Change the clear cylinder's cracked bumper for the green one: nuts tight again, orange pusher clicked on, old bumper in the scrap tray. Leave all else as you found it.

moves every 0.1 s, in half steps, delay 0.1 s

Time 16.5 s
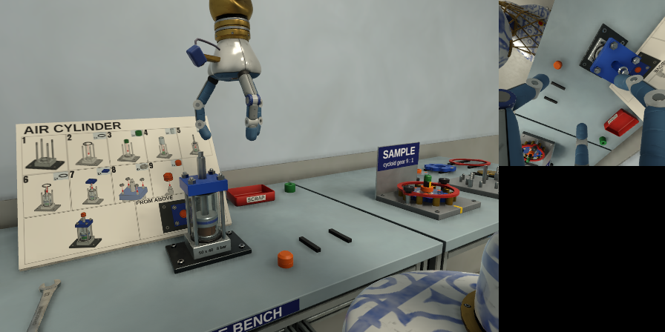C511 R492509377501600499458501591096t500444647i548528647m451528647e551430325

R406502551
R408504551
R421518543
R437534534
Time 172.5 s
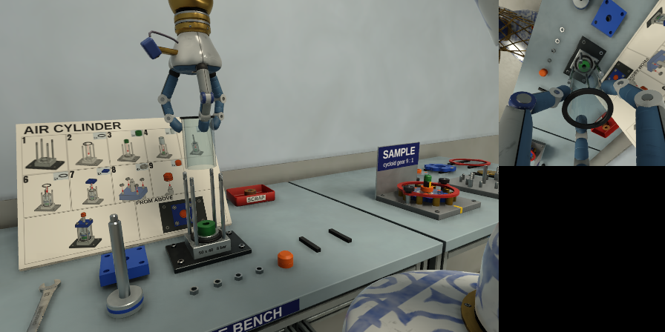C511 R477506378500600500458500591051t500475645i533518646m467518646e535433322

R500556500
R500562500
R500564500
R500562500t500510496i483493495m516492495
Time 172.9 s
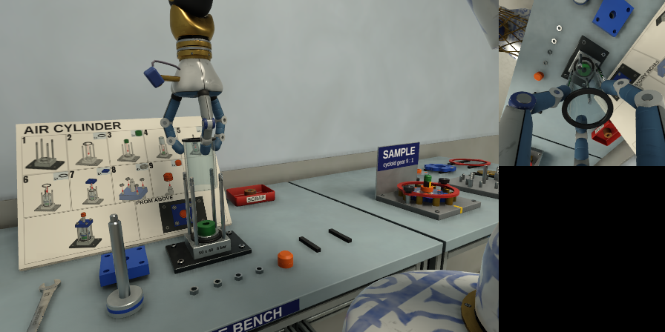C511 R477519379500600500458500591051t500475645i533518646m467518646e533435323

R501558498
R500552500
R500546500
R500536500e486508500
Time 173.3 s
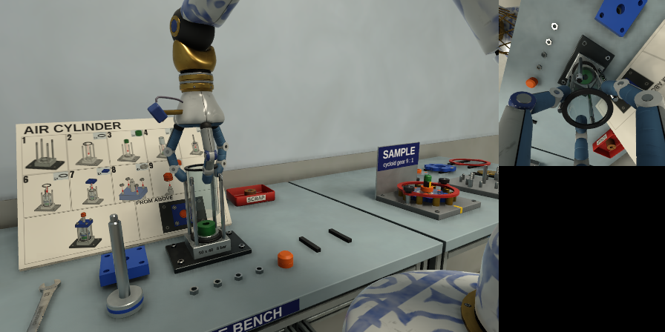C511 R477530378500600500458500591051t500475645i533519646m467518646e530437325

R503528500
R500514500
hold
hold
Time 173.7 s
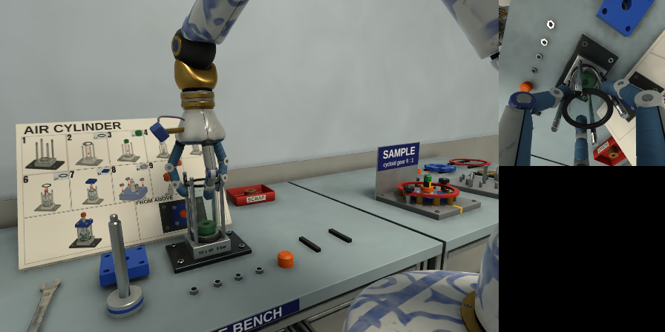C511 R477536379500600500458500591051t500475645i533519646m467518646e528438325

Rt500509497i484491495m517493495
R500500500
R503506500
R503514500
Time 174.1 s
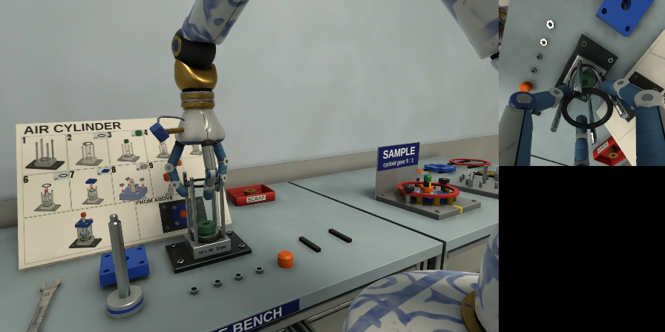C511 R477536379500600500458500591051t500475646i533518646m467518646e528438325

R501516498
R500514500
R500508500
hold
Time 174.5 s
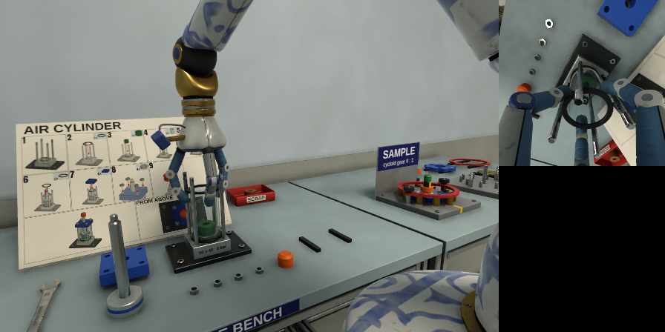C511 R478539378500600500458500591051t500475646i533518646m467518646e527439326

hold
Rt500508498i487495497m512494497
R500498500t500503499i496498499m504498499
Rt500499500i501500500m499500500
R500496500t500499500i501500500m499501500
Rt500498500i501501500m499501500
R500496500t500498500i502501500m498501500
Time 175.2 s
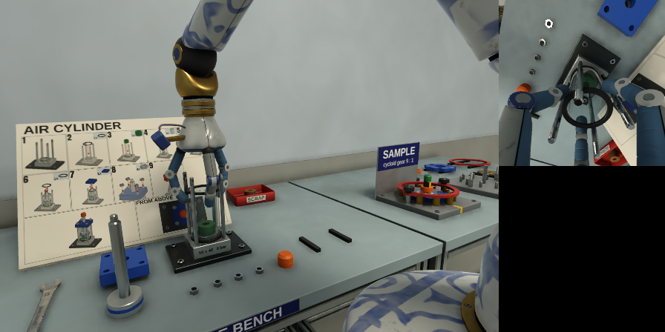C511 R478539378500600500458500591055t500473646i535518646m466519646e527439326

R500496500t500492500i505503500m495503500
R500494500t500483500i509506500m491506500
R500484500t500484500i508506500
R500472500t500489500i504504500m496503500
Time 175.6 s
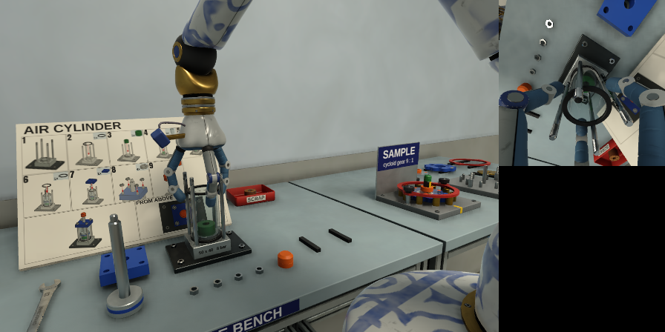C511 R477537378500600500458500591076t500458646i543523646m458524646e528438325

R502454501i500501500m500500501
R502444501t500498500i497499500m502499500
R501452498m502499500
R501466498
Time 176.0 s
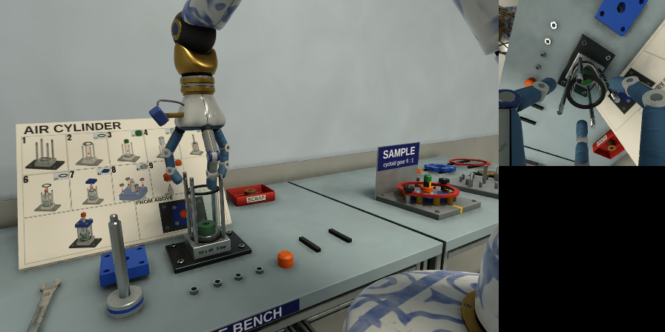C511 R478528379500600500458500591079t500453646i542524646m458524647e530437324

R500482500
hold
hold
hold
R498488496t500503500i498499500m502499500
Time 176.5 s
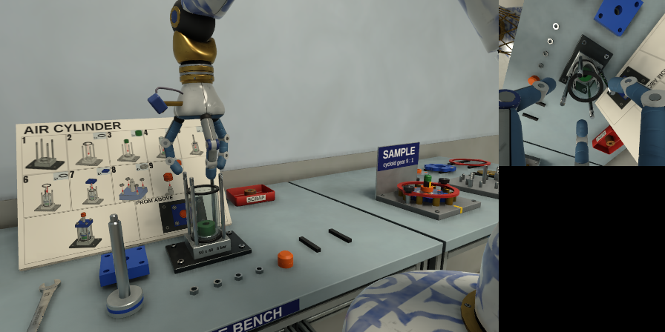C511 R478525379500600500458500591078t500453646i541524646m459524646e531436323

R492476490t500508500i493496500m507496500
R481476472t500512500i490494500m510494500
R467484450t500512500i490494500m510494500
R453492431t500512500i490494500m510494500
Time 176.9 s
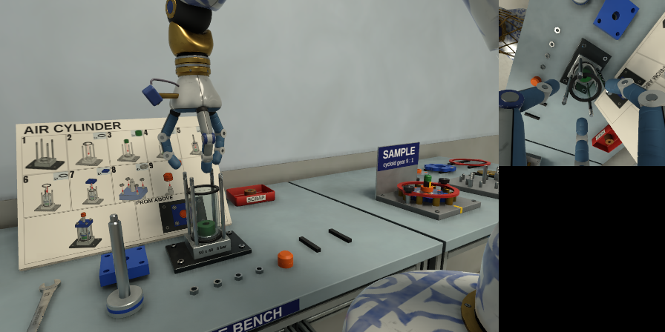C511 R476522376500600500458500591065t500460646i536521646m464521647e532435322

R444496419t500511500i490494500m510494500
R440500412t500504500i491495500m509495500
R440500412t500504500i496498500m504497500
R442500415t500501500i499500500m501500500
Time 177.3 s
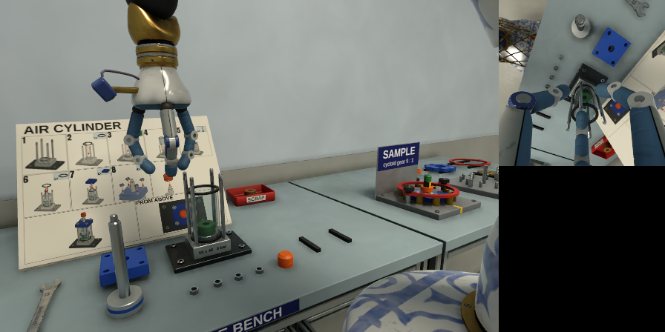C511 R465521360500600500458500591039t500473646i524514646m476514647e530435316

R447502422t500505499i496498498m504497498
R459512440t500501500i498499500m502499500
R474522460t500503499i496497499m505497499
R487528481t500507498i491495497m509495497
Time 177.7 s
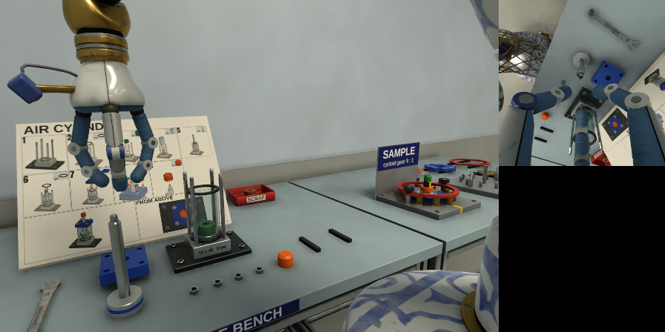C511 R454522344500600500458500591031t500476646i521512645m479512646e525436312

R495526494t500501500i500499500m501500500
R500518500t500498501i503502501m497502501
hold
R502500501
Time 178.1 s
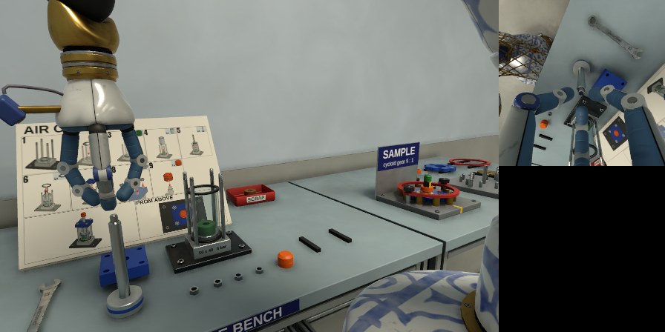C511 R452527341500600500458500591025t500479646i518510645m482510645e523438312

hold
R502500501i500500501
R502510501
R502522501500502500500
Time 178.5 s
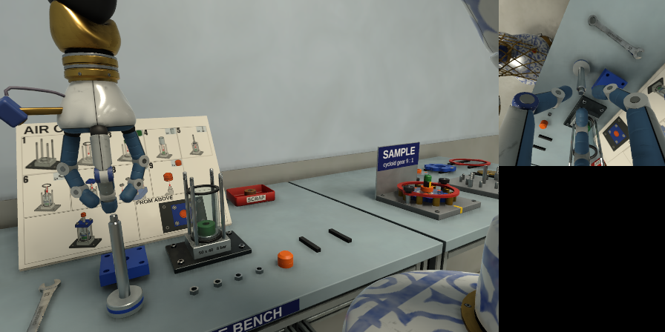C511 R452527341500600500458500591031t500477646i521512646m480512646e523437312

R502536501
R503544500
R503538500
R500528500
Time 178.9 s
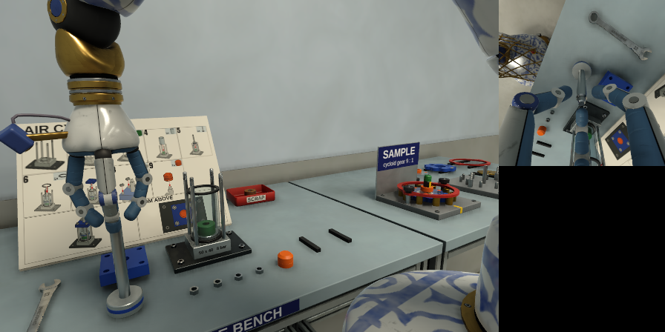C511 R452535341500600500459500591031t500477646i521512647m480512646e521439312

R500514500
hold
hold
hold
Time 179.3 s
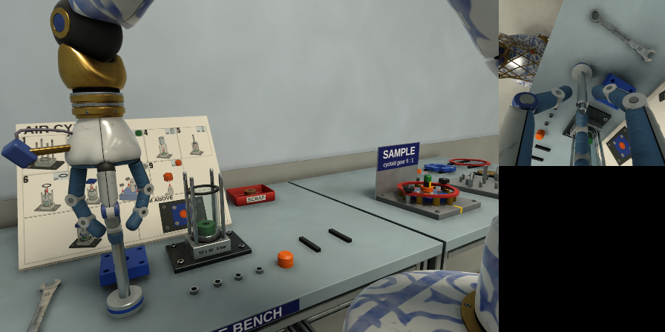C511 R452538341500600500459500591031t500477646i521512647m480512646e520440313

Rt500502501i497498500m501499501
Rt500504501i495497500m503498501
Rt500505500m504498500
Rt500506500i495497500m505497500
Rt500506500i495497500m505497500
